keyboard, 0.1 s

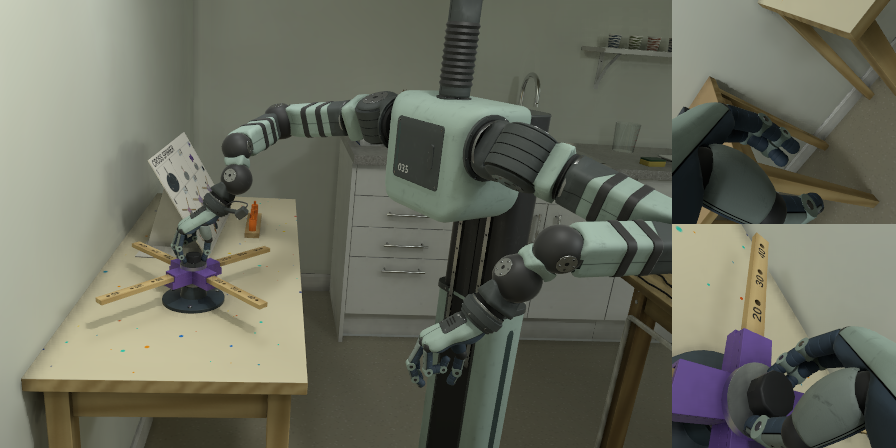R -285 516 1263, 0 100 0, -95 0 -32, 30, tips 13 16 105, 20 60 105, 5 59 105, -9 36 47. L 190 504 809, 1 100 0, 100 -1 4, 34, tips 12 -16 104, 20 -63 106, 5 -63 105, -8 -34 56. Base. Camera 620, 2 31 95, 100 -7 0

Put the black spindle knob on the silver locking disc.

R> q11 z4 thumb -1 -3 0 index -1 2 0 middle 0 2 0
